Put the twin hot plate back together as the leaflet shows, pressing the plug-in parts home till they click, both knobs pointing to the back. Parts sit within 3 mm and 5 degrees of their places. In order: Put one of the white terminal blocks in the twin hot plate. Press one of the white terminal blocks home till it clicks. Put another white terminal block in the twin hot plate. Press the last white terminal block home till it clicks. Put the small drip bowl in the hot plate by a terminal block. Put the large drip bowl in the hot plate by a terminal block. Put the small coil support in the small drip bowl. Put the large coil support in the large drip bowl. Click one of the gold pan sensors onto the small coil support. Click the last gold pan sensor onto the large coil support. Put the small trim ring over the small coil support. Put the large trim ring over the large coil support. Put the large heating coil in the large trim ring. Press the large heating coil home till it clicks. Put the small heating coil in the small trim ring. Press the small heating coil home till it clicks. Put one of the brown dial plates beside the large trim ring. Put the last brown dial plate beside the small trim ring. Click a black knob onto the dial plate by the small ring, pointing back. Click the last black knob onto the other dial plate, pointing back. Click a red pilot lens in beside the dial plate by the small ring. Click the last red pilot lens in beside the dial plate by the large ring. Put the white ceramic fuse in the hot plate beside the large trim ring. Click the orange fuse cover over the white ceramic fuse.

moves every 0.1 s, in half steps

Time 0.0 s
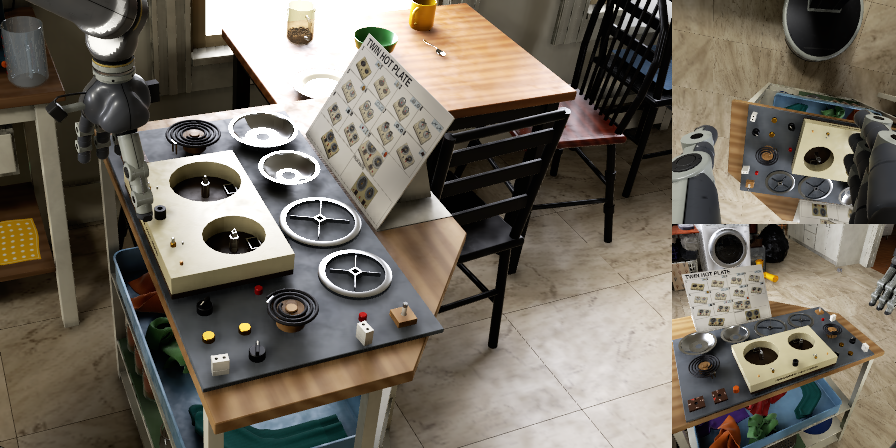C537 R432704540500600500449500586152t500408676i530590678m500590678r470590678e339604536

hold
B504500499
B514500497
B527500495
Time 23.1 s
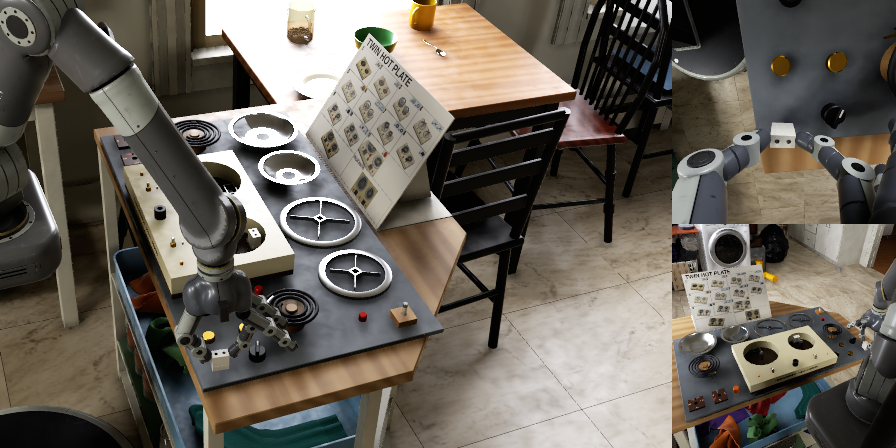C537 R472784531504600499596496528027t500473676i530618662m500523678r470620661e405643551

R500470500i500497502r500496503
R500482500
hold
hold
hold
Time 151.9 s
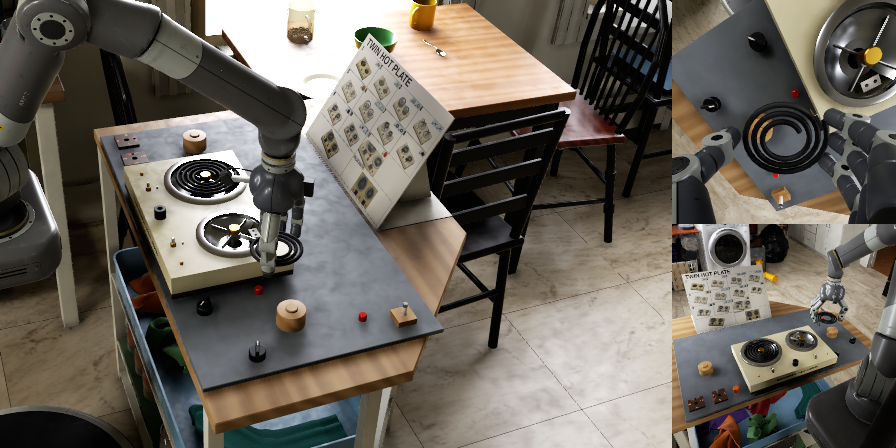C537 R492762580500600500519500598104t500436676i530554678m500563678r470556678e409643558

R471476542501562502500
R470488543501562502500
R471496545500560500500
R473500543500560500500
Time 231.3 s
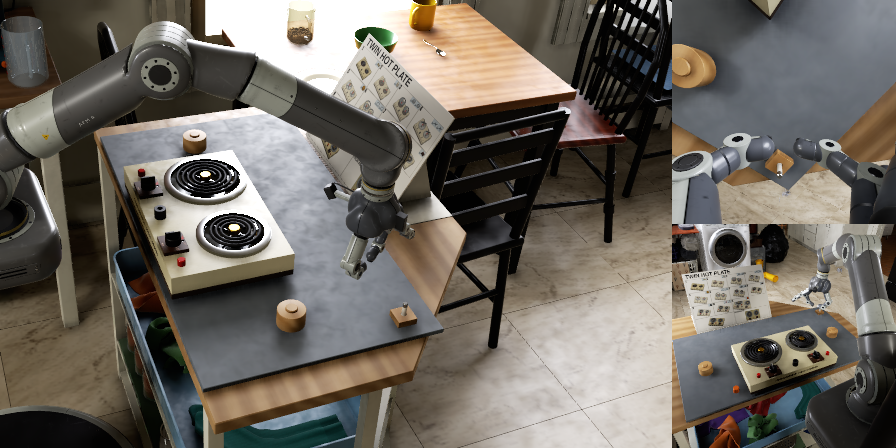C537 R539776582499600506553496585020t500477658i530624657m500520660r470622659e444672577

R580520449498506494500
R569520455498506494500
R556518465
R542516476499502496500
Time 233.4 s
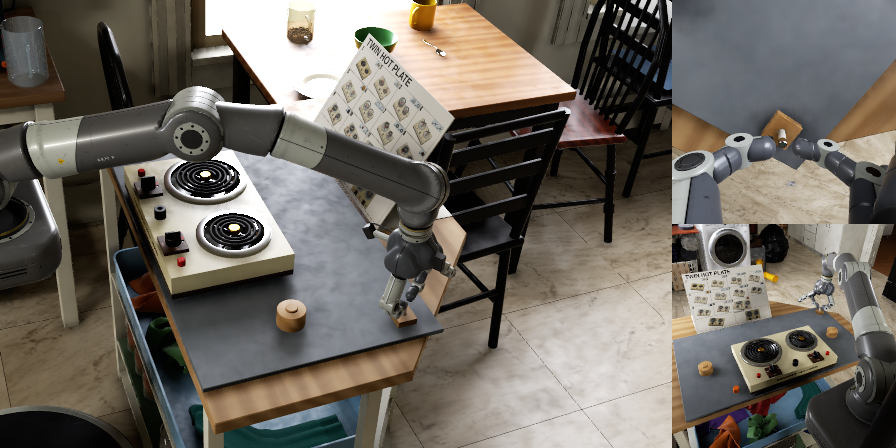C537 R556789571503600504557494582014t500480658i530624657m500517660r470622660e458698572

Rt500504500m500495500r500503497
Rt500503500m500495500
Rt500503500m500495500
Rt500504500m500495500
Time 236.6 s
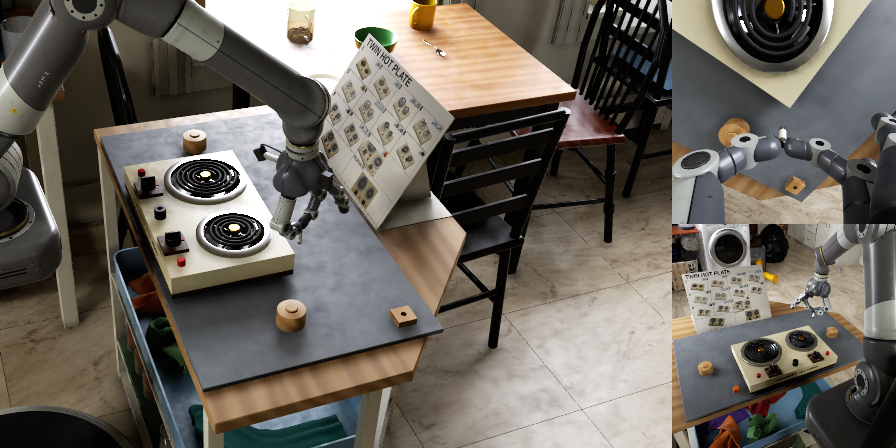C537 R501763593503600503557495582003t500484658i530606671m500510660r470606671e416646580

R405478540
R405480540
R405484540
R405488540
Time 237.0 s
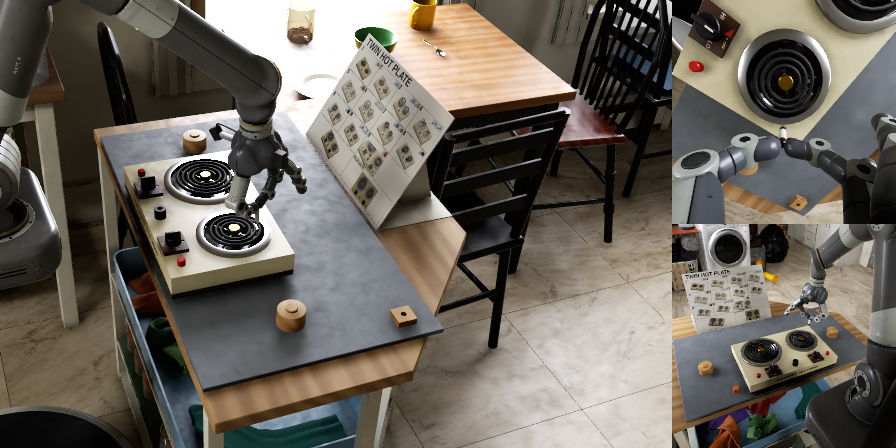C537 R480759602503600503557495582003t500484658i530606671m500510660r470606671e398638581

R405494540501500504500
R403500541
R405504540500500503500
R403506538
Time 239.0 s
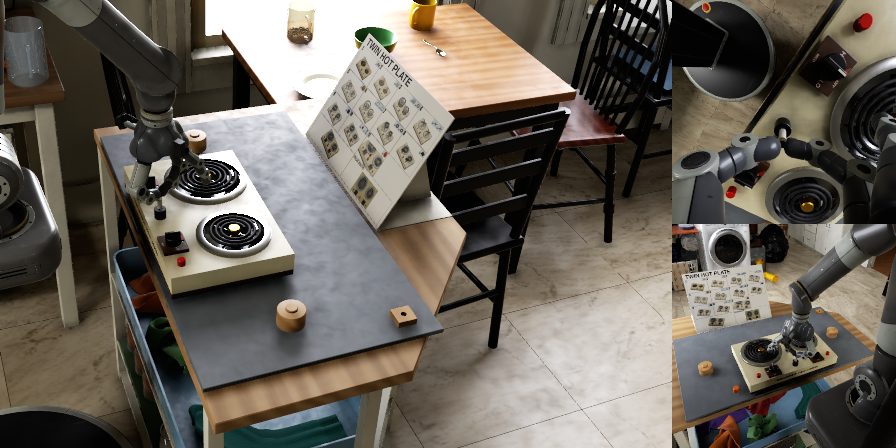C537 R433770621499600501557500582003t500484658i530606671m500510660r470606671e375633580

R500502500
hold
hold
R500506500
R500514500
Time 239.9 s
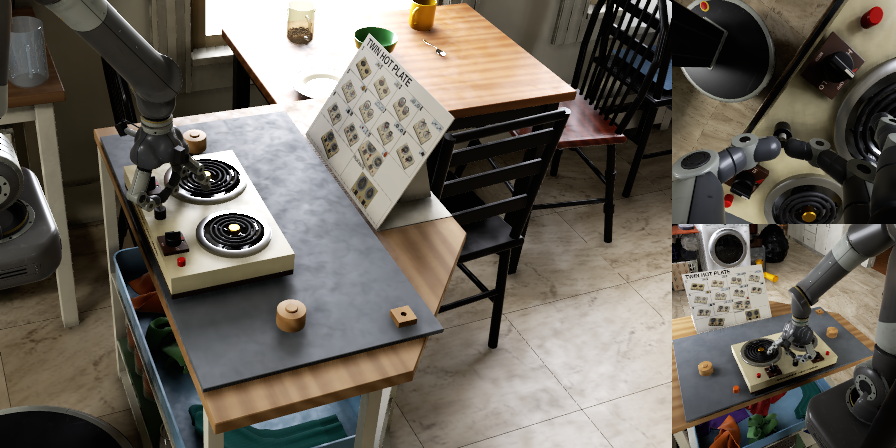C537 R433774621499600501557500582003t500484658i530606671m500510660r470606671e378633581

R500504500
hold
hold
Rt500502499m500498499
Rt500500501m500499500
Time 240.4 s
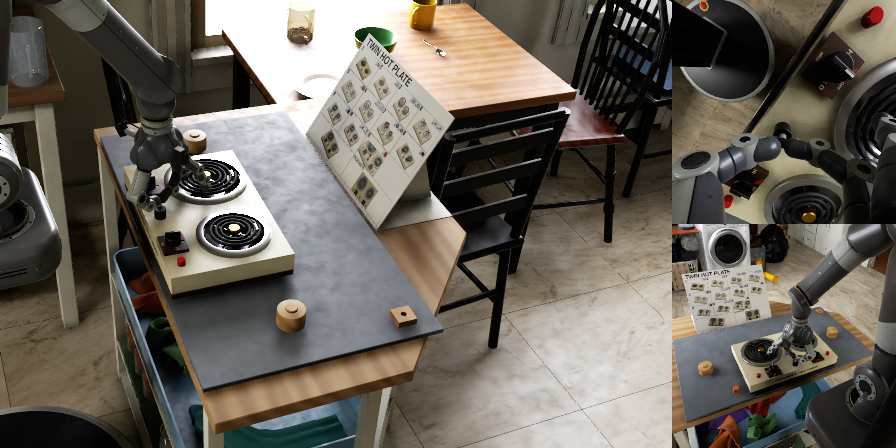C537 R433774621500600501557499582003t500484658i530606671m500510660r470606671e378633581

Rt500498500m500502500
Rt500497500m500503500
Rt500495500m500505500
Rt500495500i500505497m500507500r500505497
Rt500497500i500512492r500512492
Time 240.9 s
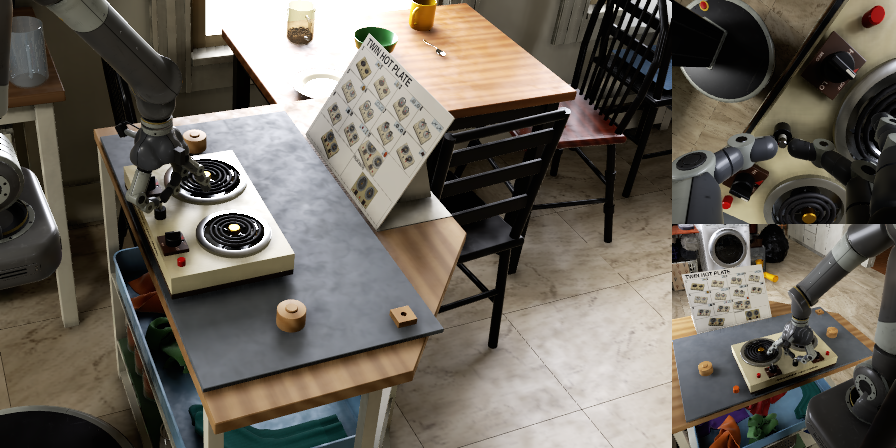C537 R433774621500600501557500582012t500480658i530607670m500515660r470607670e378633581

Rt500499500i500514490r500513491
Ri500512491r500511492
Ri500508494r500508494
R500490500t500493500i500505496m500508500r500505496
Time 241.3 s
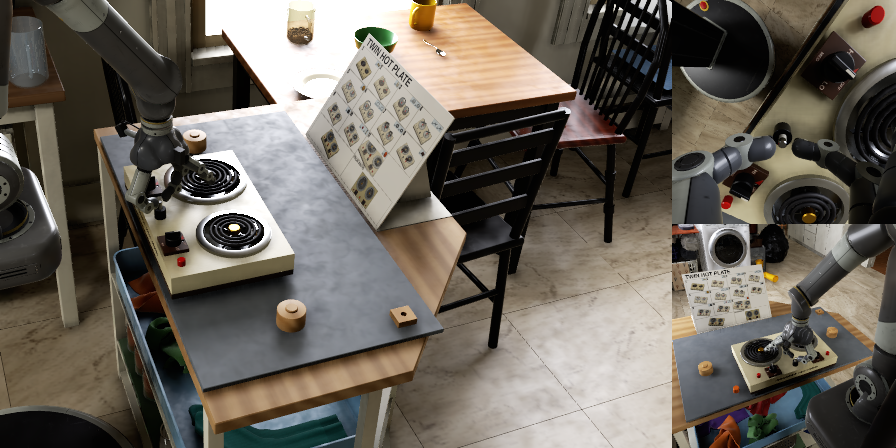C537 R433774621500600501557499582016t500479658i530622659m500519660r470621660e378633581

R498472504499500498500r500503497
R493462523499506498500m500506500
R483464551498512497500t500497500i500501499
R476472574498518497500i500502498
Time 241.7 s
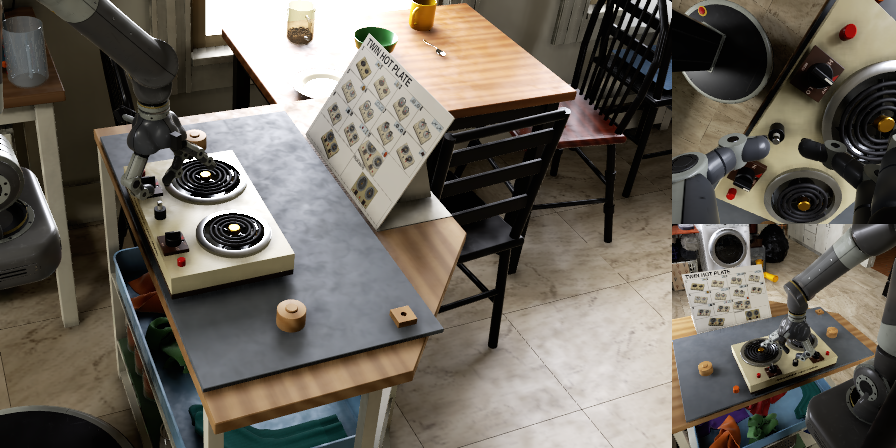C537 R431767627501600500561499580030t500473658i530623659m500526660r470624657e373632580

R471480587499522496500
R467490593498524494500
R467496595498524494500i500503497
R467508595499524496500
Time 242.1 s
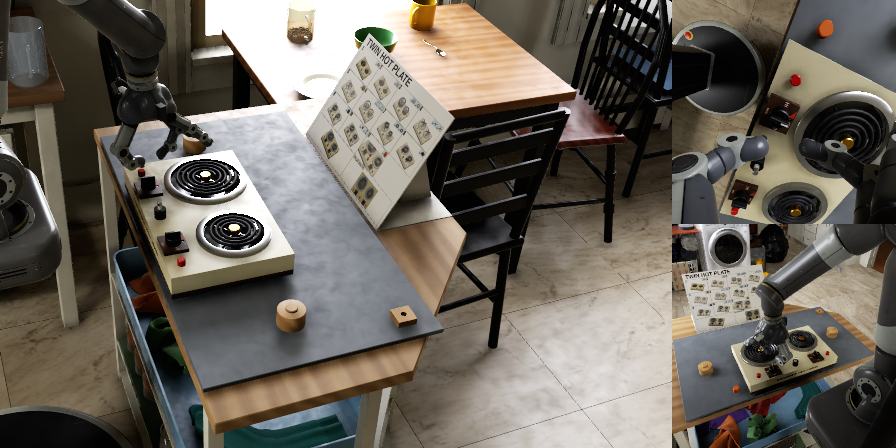C537 R424765647506600497574498567031t500472658i530623659m500526660r470624657e377633586

R469524591498524497500
R471538587498522497500
R471544587498520494500
R472546582498520494500
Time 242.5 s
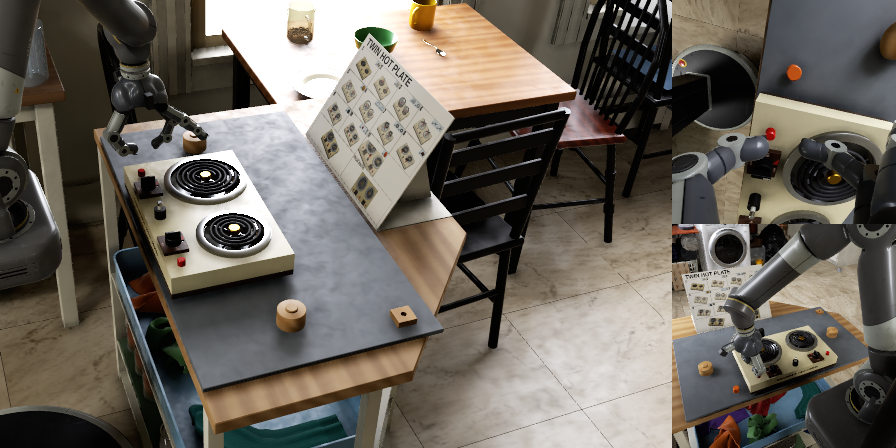C537 R418772667508599493584497554031t500472658i530623659m500526660r470624657e387638601

R475552569499518496500
R483554551500512497500
R491552532502508499500
R495542516
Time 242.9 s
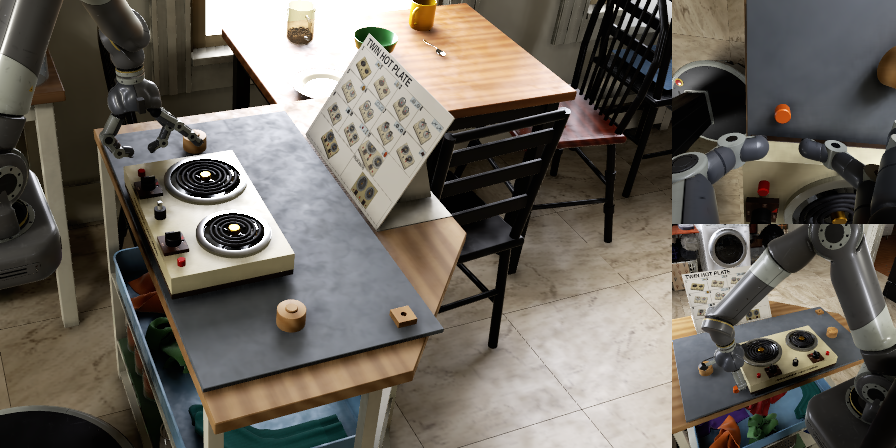C537 R413783679509599490590496544031t500472658i530622659m500526660r470624657e392646616

R497530510502502499500
R500518503
R500508500
hold
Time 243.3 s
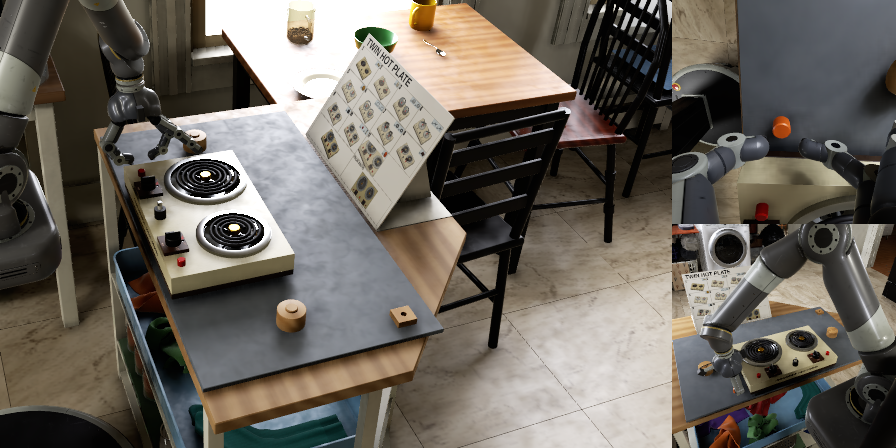C537 R413788680510599491590495544031t500472658i530622659m500526660r470624657e393648619

hold
hold
R500508500
R499518498
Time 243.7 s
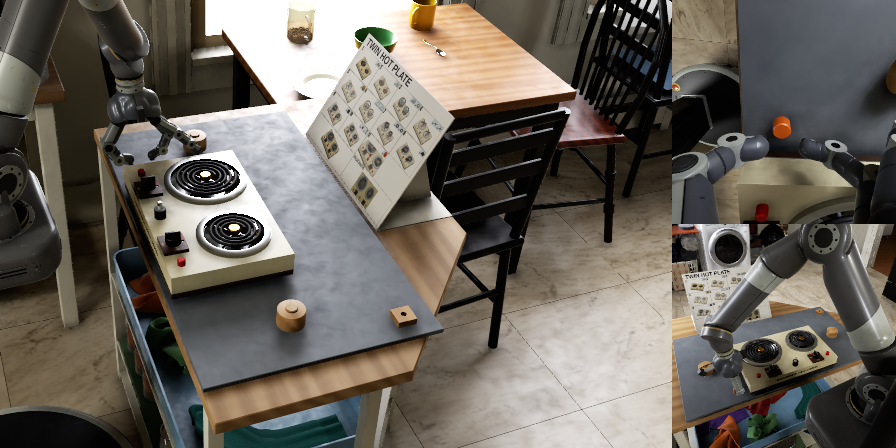C537 R413789680510599491590495544031t500472658i530622659m500526660r470624657e394648620

R499522498
R500522500
R500516500
R500512500
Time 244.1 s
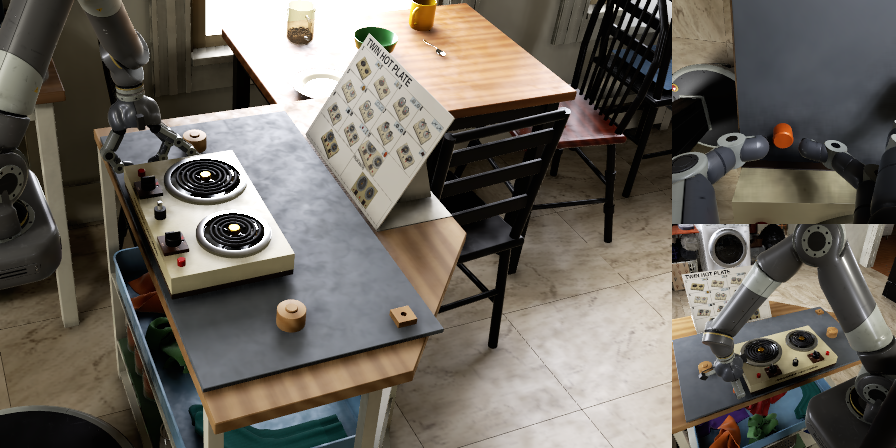C537 R413793680510599491590495544031t500472658i530622659m500526660r470624657e395650622

hold
hold
hold
Rt500505500i500502498m500495500
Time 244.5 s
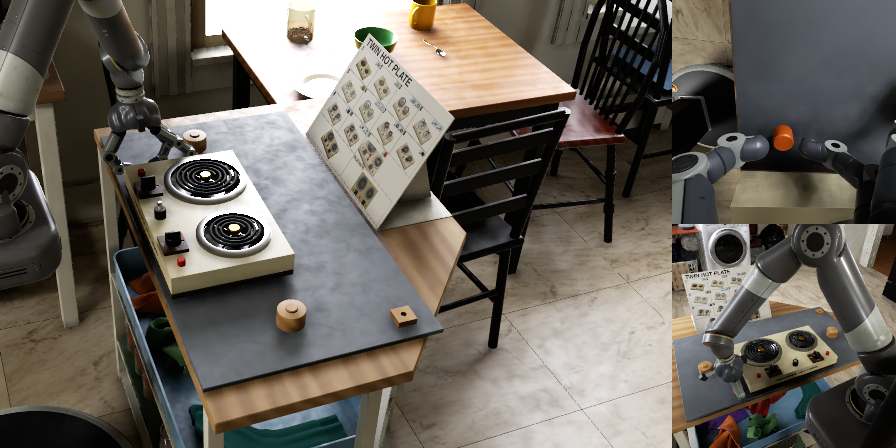C537 R413794680510599491590495544031t500472658i530622659m500526660r470624657e395650623

hold
Rm500495500
Rt500503500m500495500
Rt500503500m500495500
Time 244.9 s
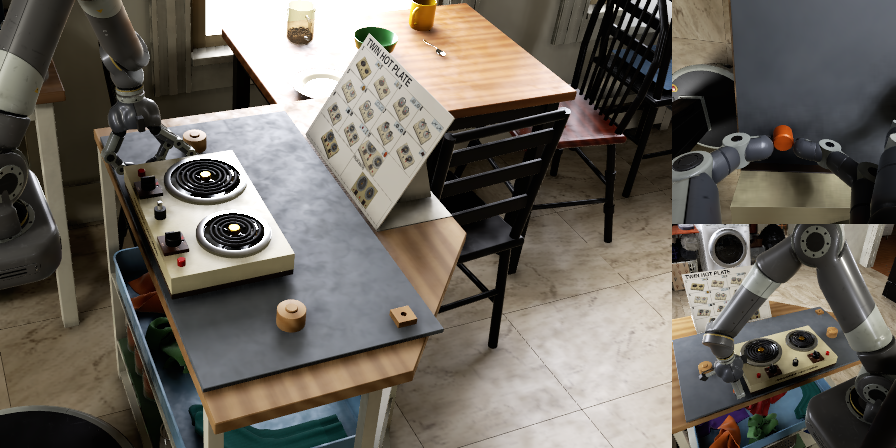C537 R413794680510599491590495544020t500477658i530621660m500519660r470624657e395650623

Rt500503500m500495500
Rt500500499m500499500
Rt500500499i500502498m500497499r500499502
Rt500501499i500498501m500496498r500495504
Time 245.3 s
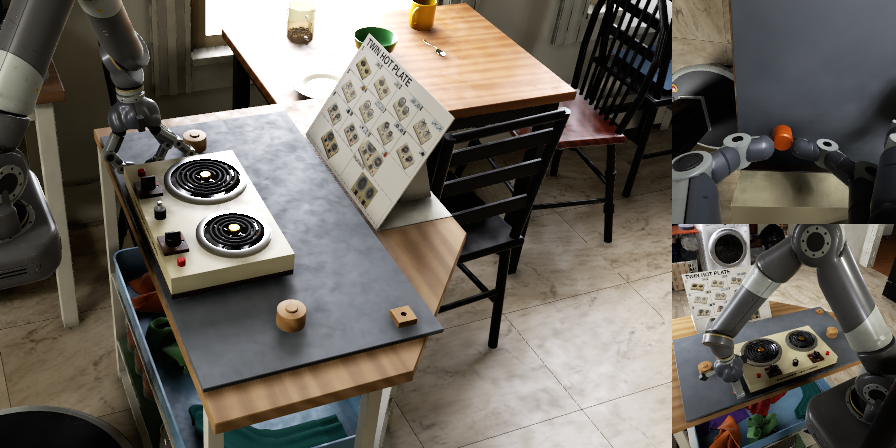C537 R413794680510599491590495544017t500477658i530621661m500517660r470624657e395650622

Rt500502499i500496503m500496498r500493506
Rt500503499i500497503r500492506
Ri500499501r500492506
R500498500r500492506
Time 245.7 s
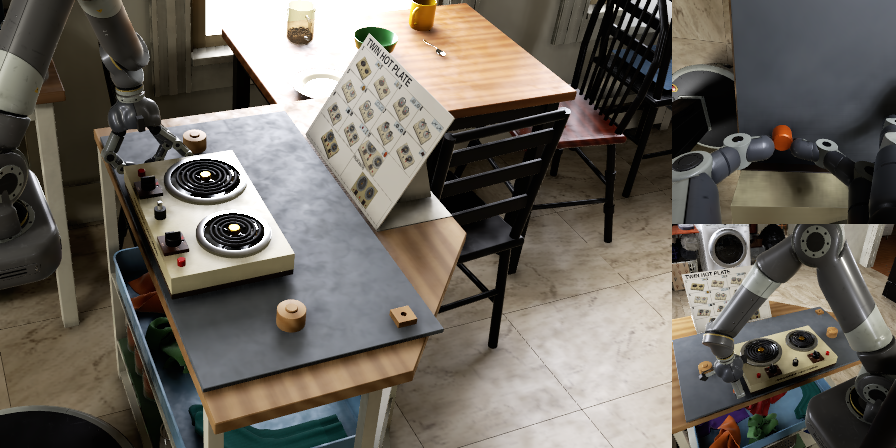C537 R413794680510599491590495544017t500477658i530615665m500517660r470614665e395650622

R500492500r500493505
R500482500i500499501r500493505
R500468500
R500466500
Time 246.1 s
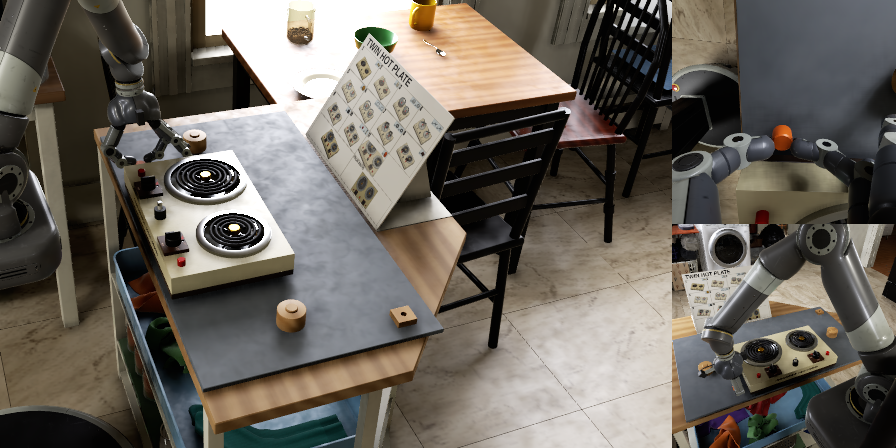C537 R413789680510599491590495544017t500477658i530614666m500517660r470607670e394649620

R502476499
R502488499
hold
hold
hold
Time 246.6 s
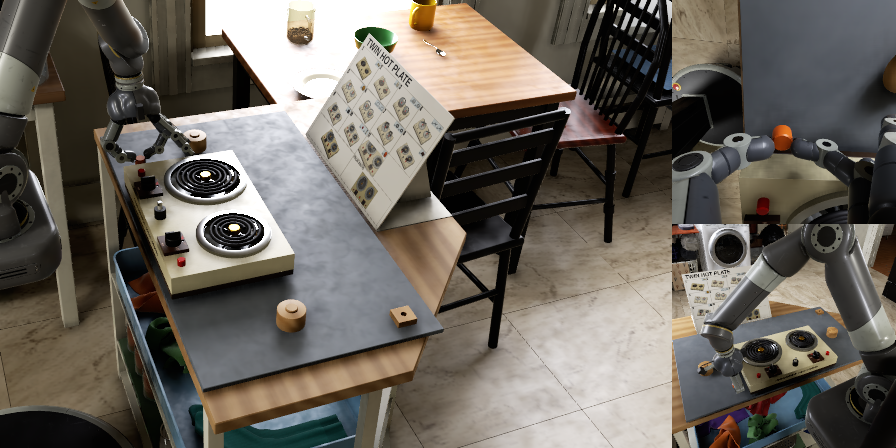C537 R413786680510599491590495544017t500477658i530614666m500517660r470606671e393647618

R500482500t500505497i500501499m500492496r500501499
R500460497t500509496i500499500m500486493r500499500
R505440484i500499501m500485492r500498501
R510430467t500510495i500495504m500484492r500496502
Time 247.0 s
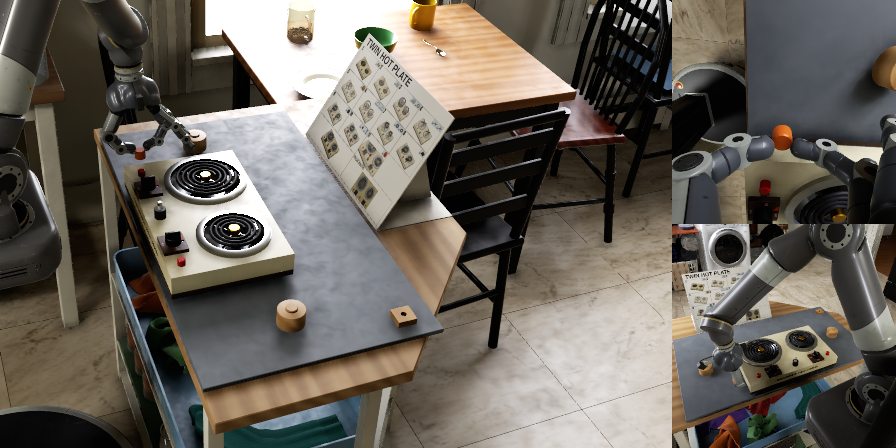C537 R413779678510599491590495544016t500478658i530613666m500517660r470605671e390644613

R519434445t500511494i500494504m500483491r500496502
R526446425t500512494i500498501r500495502
R529454415i500499500m500482490r500496502
R531460411t500513493i500497502r500496502
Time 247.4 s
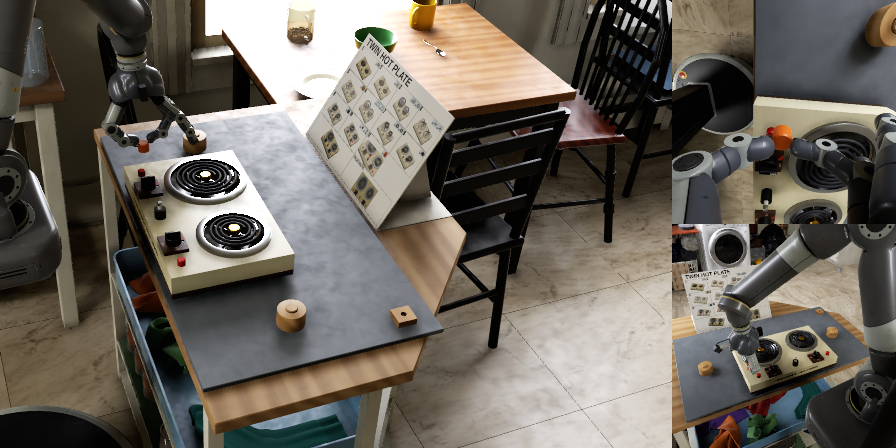C537 R418766664510599492590495544016t500478658i530609669m500517660r470600673e383636597

R531470409i500494504m500481489r500497502
R533480407i500493504r500497502
R533490405498502501500i500497502r500497501
R531500406i500498501
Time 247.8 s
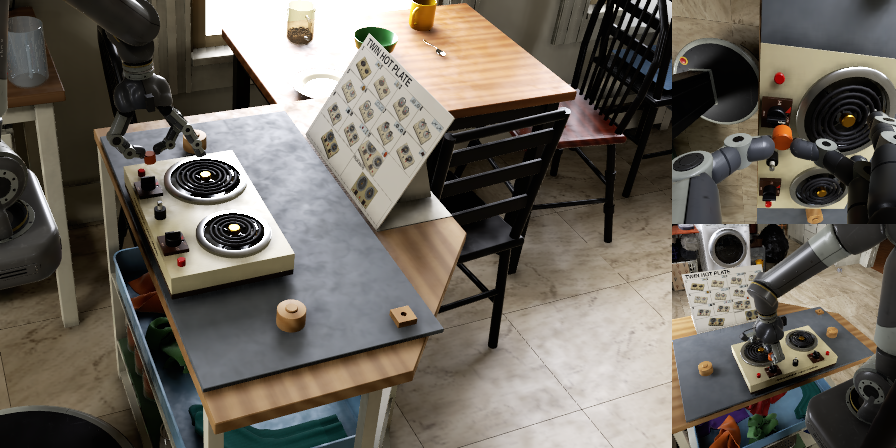C537 R425761643509599492590495543016t500478658i530602673m500517660r470596676e374633584

R531506411
R528510418
R523516435
R517522452i500498501
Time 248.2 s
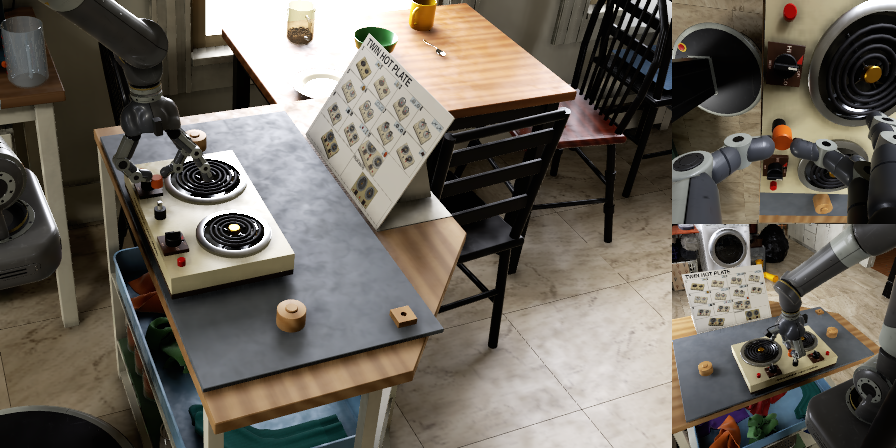C537 R431763625509599492590495543016t500478658i530602674m500517660r470595676e370632578

R511522472
R505520484
R501512492
hold
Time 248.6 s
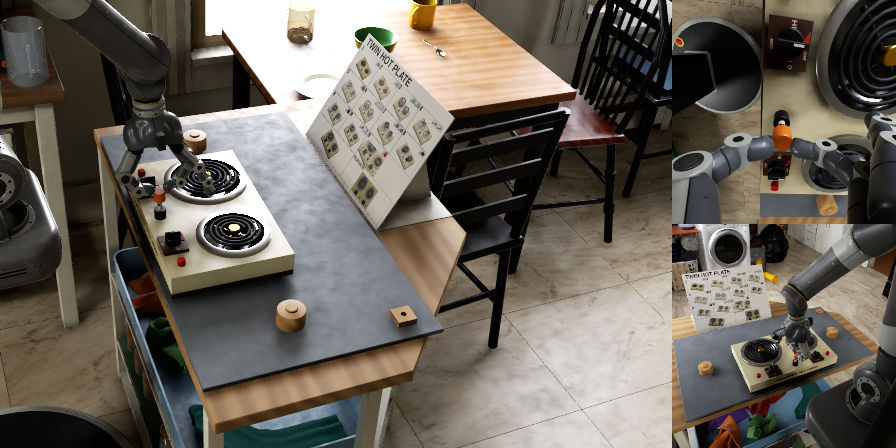C537 R433767621509599491590495543016t500478658i530600675m500517660r470595676e371632579

hold
hold
R500502503498500501500
R500506503498500504500
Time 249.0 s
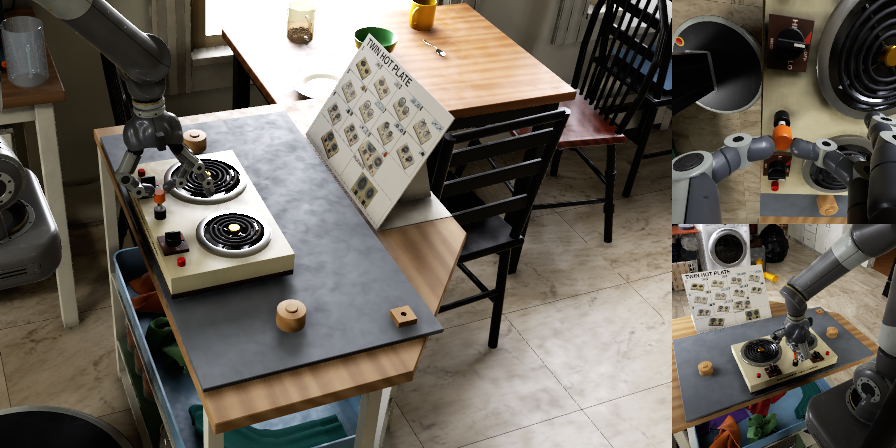C537 R433768621508599491590496543016t500478658i530600675m500517660r470595676e372632579

R501510502
R502510499
R499512498
R500514500
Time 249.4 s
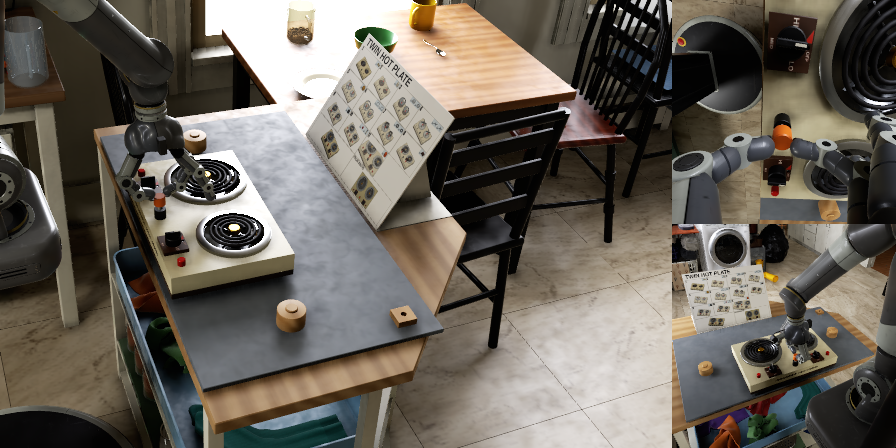C537 R433770621507599490590497543016t500478658i530600675m500517660r470595676e374633581

R500514500
R500512500
R500512500
R500512500
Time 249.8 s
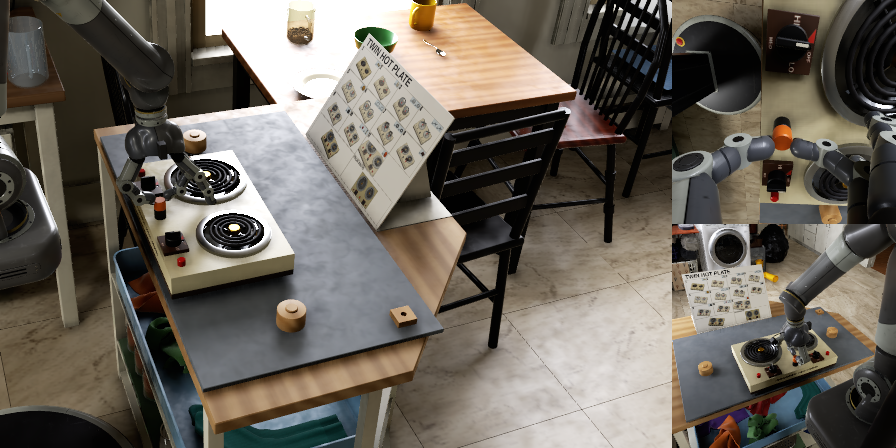C537 R433773621507599490590497543016t500478658i530600675m500517660r470595676e376633582

R500516500
R500520500
hold
hold
R500510500
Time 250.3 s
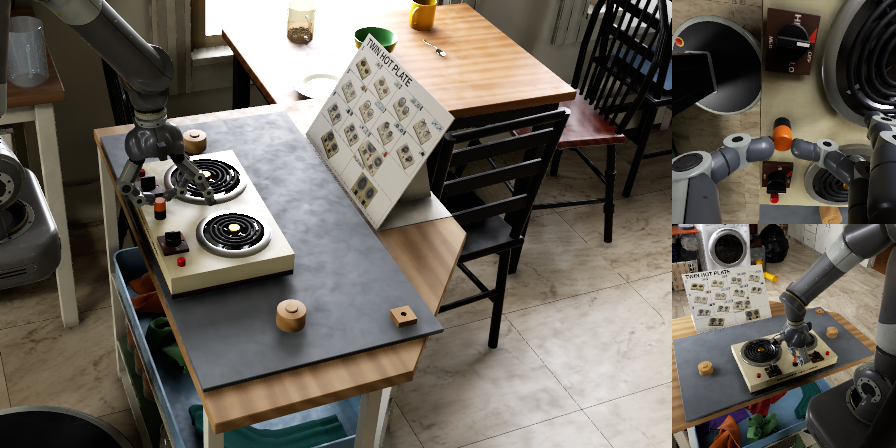C537 R433773621508599491590497543017t500478657i530600675m500517659r470595676e377633583

R500504500
R500496500
R500492500
R500492500
